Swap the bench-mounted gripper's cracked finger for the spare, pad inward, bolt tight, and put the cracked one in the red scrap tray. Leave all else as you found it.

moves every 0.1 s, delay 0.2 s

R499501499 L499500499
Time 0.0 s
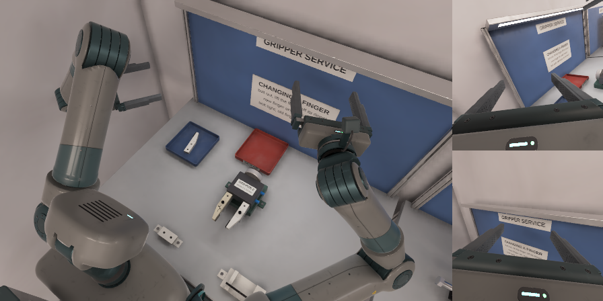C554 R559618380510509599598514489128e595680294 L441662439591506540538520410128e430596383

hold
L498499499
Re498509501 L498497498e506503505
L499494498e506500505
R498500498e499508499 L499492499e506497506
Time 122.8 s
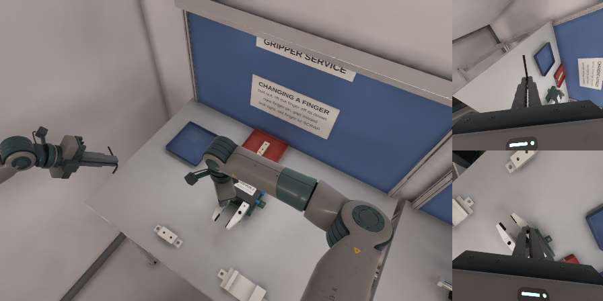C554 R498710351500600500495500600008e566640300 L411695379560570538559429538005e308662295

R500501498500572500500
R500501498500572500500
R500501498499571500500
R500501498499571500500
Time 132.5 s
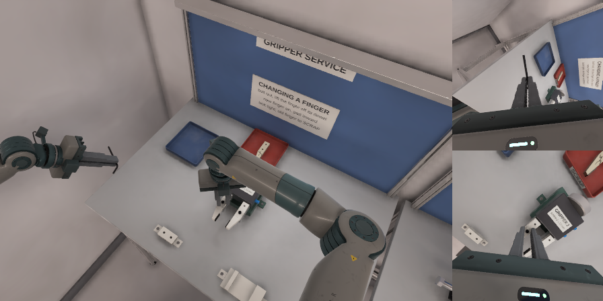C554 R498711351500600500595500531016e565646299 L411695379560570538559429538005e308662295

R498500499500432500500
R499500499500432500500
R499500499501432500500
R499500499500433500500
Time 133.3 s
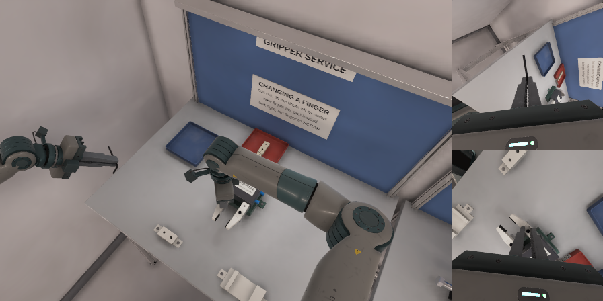C554 R498711351500600500467500594016e566639300 L411695379560570538559429538005e308662295

R499501499500432500500
R499500499500433500500
R499500499500433500500
R499500499500432500500
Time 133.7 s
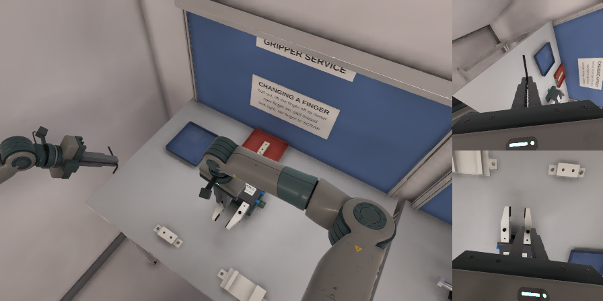C554 R498711351499600500410499543016e566636300 L411695379560570538559429538005e308662295

R499500499501432500500
R499500500501436500500
R499500499501454499500
R499500499500479499483e496494504
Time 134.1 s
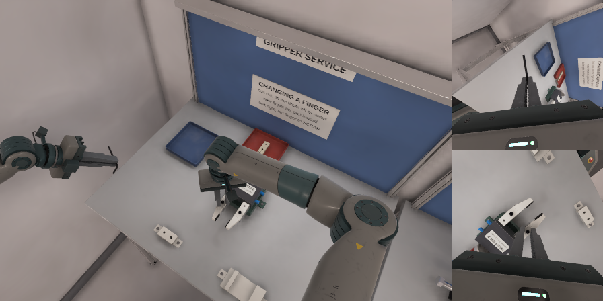C554 R498711351499600500406499466016e567634301 L411695379560570538559429538005e308662295

R498501499500513500500
R499501499500541500500
R499501499500559500500
R499501499500566500500
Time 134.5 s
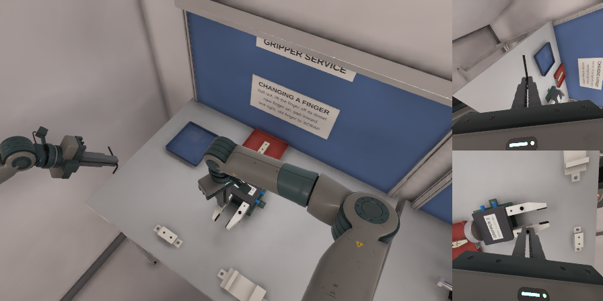C554 R498711351500600500413500450008e566633301 L411695379560570538559429538005e308662295

R499501499500567500500
R499501499500568500500
R500501500500568500500
R500501499500568500500
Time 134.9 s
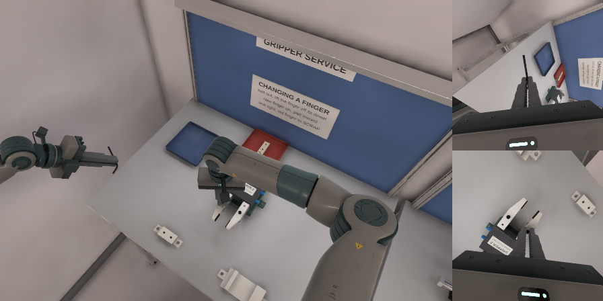C554 R498711351500600500403500522008e566635300 L411695379560570538559429538005e308662295

R500501499500568500500
R500501499500568500500
R500501499500568500500
R500501499500568500500
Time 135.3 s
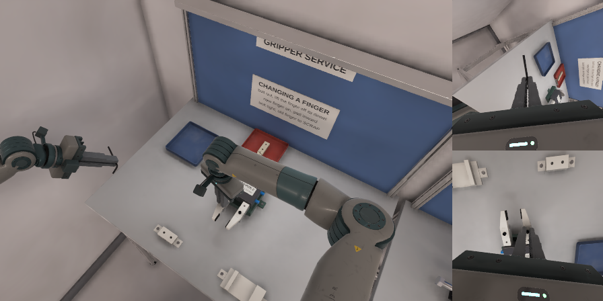C554 R498711351500600500448500585008e566639300 L410695379560570538559429538005e308662295

R500501499500568500500
R500501499500568500500e497508500
R500501498500568500500
R500501498499568500500
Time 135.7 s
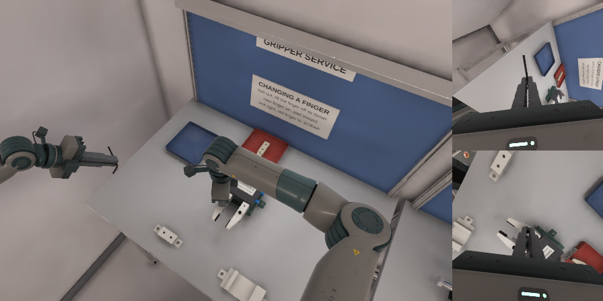C554 R498711351499600500524500597008e566642299 L411695379560570538559429538005e308662295

R500501498499568500500
R500501498499568500500
R500501498499567500500
R500501498499567500500
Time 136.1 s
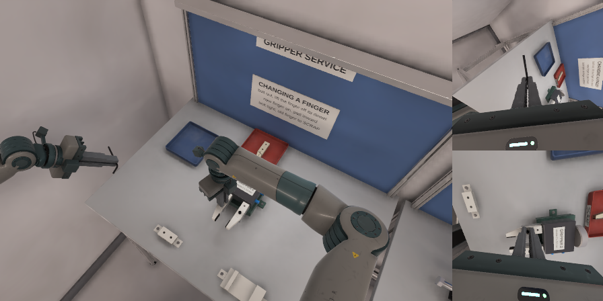C554 R498711351499600500586501551008e565645298 L411695379560570538559429538005e308662295

R500501498499568499500
R500501498500568499500
R499501498500568499500
R499501498500568500500
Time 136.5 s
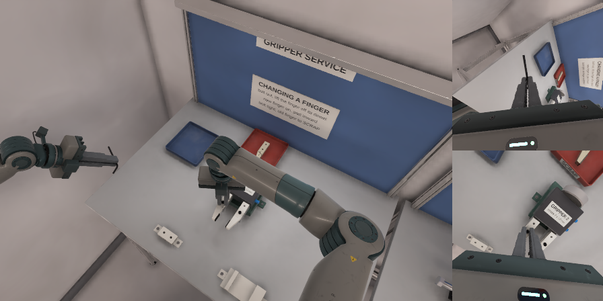C554 R498711351499600500597501474008e564650298 L411695379560570538559429538005e308662295

R499501498499568500500
R499501498499568500500
R499501498499568500500
R499501498500564500500e494511499
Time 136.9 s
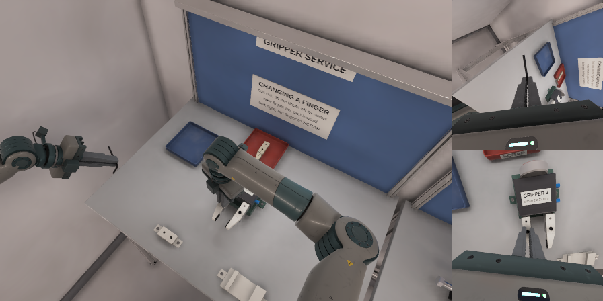C554 R498711351500600500549501413008e563655297 L411695379560570538559429538005e308662295

R499501498500546500500
R499501499500525500500
hold
hold
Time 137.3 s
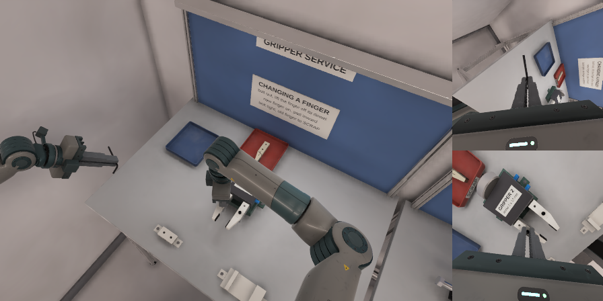C554 R498711351500600501486501401009e562658296 L411695379560570538559429538005e308662295

hold
hold
R498501499500500500514 L504501497500502500500
R498500499500500500511 L511501494499505500500
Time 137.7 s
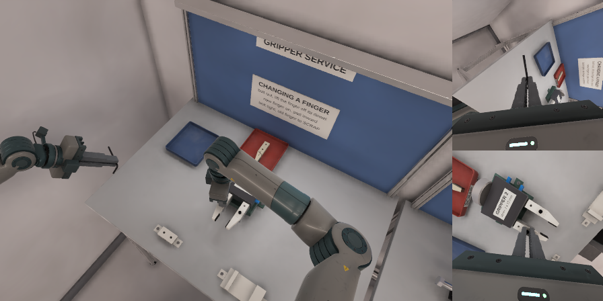C554 R498711351500600500482500402008e562658296 L411695379560570538559429538005e308662295

R498496499 L523501488499511499500
R499490499500499500500 L535500483498518498500
R499485499502492502500 L546498477498524496500
R498483498504484504500 L554496472497528495500
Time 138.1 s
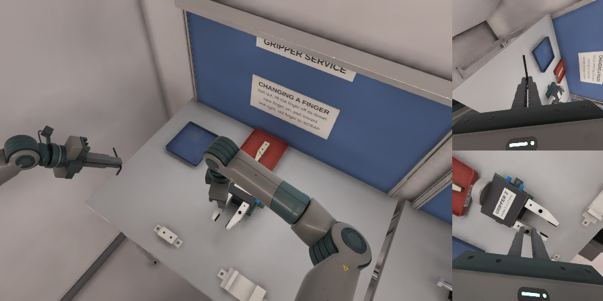C554 R498710351499600500482500402019e562657296 L417695376564570531563429532005e311663298

R497482498507473506500 L558494469498530494500
R495482498509463508500 L558491466498532492500
R494483498512457509500 L557488465499533490500
R493485497514454509500 L556485465499533488500
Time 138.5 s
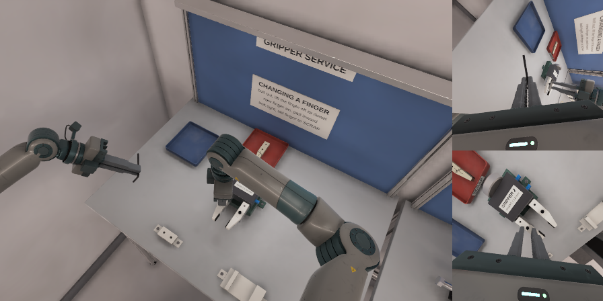C554 R497704351493600506508506401019e567655294 L437693367574567505566426512005e323668308

R493487497517454508500 L554483464499533486500
R493488497519454507503 L552481464499533485500
R493488498521455505500 L545480467499530484500
R493489498522455504500 L538480472499526485500
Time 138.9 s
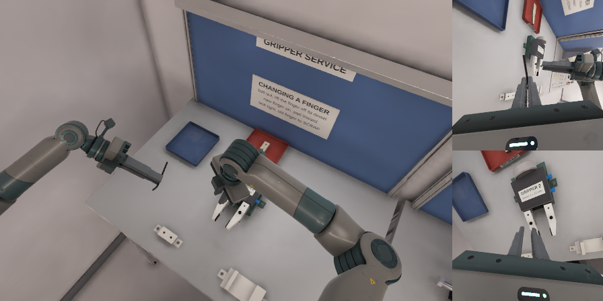C554 R495699350477596515556526421021e575654287 L456688356580555474554417489005e340674317

R493489498524456503496 L526484480499519488500
R492490498526457502500 L517488486500513491500
R492490498528458501500 L508494492500507495500
R492490497529459500500
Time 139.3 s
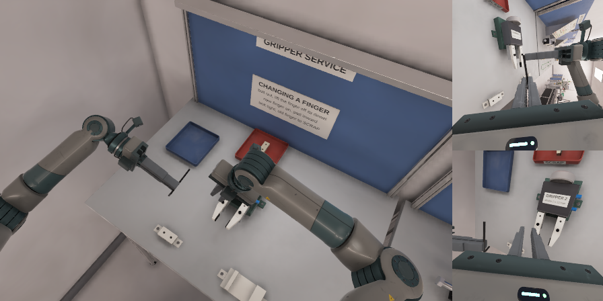C554 R494695350463589525584544469018e582654280 L467682348578543454537410478005e354677322

R492490498531460499500
R493491498532461497500e516502476
R492491498534463496500e515501477
R492491498535464495503
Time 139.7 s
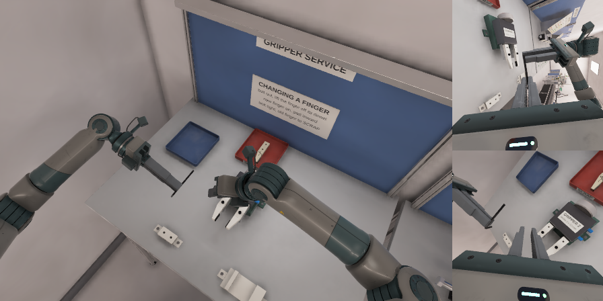C554 R491692349449579534586544526018e588656271 L468681347577541452534409477005e356678322

R492492498537466495500
R492491498538467494495
R492492499539469493500
R492492499540471492500
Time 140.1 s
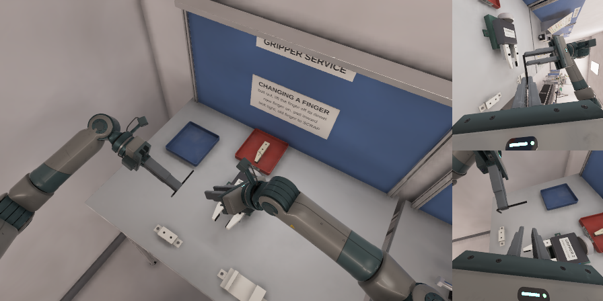C554 R489689349437566541567519572016e592657263 L468681347577541452535409477005e356678322

R491492499542473491500
R491492499543475491500
R490492499544477490500e504504486
R490492499544478490500
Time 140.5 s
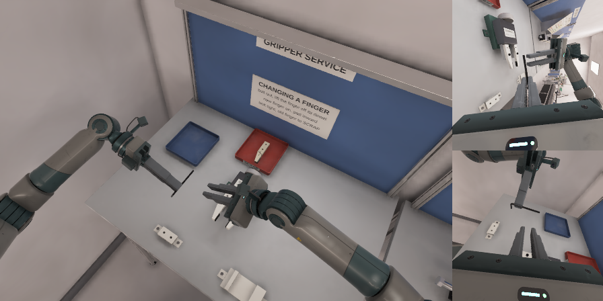C554 R487686349428551547540474588016e595659257 L468681348577541452535409477005e356678322

R490493499544481489500
R490494500543484489500
R489494500542486489500
R489494501540488490500
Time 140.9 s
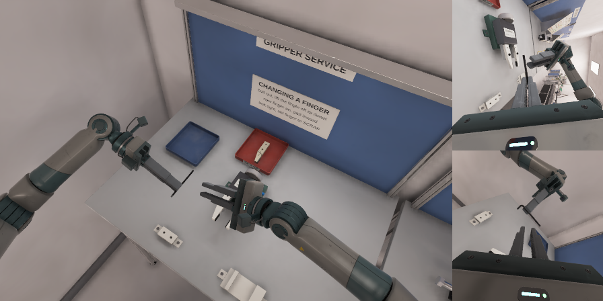C554 R484683349421534551515429569016e595661252 L468681348577541452535409477005e356677322

R488494501539490490500e487530492
R486495502538492490500e481540491
R486496503535494490500
R486497504527497493500
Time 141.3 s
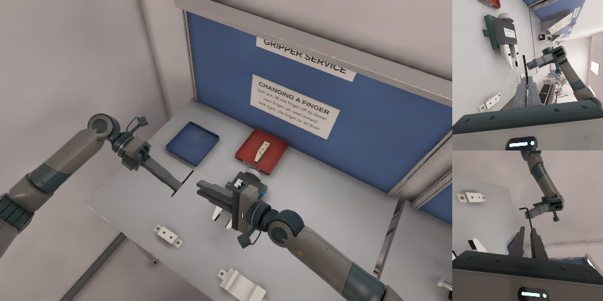C554 R481681349417519553499405531016e592669250 L468681348577541452535409477005e356678322

R489498503518498495500
R492499502
hold
hold
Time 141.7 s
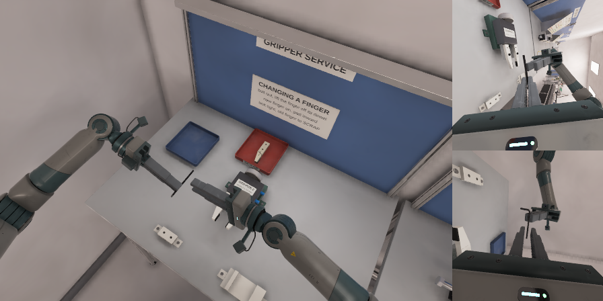C554 R477680351416510554492401506016e587678248 L468681348577541452535409477005e356678322

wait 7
R497500499
hold
hold
hold
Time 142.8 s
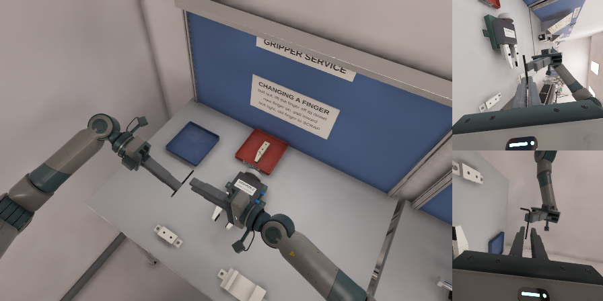C554 R477680351416510554491401506016e587678249 L468681348577541452535409477005e356678322

R494501501500500500503
R490502504500500500497
R485502507
R483502509
R484502508
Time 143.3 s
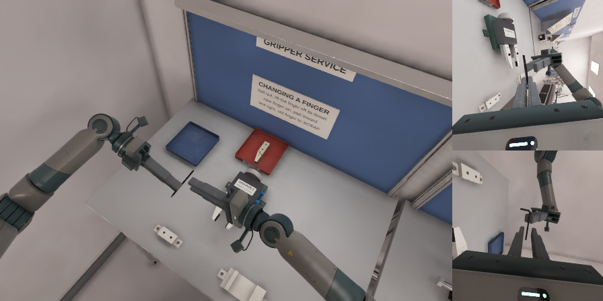C554 R475681352416510554492401506013e585679251 L468681347577541452535409477005e356678322

R487502506
R491501504
hold
hold
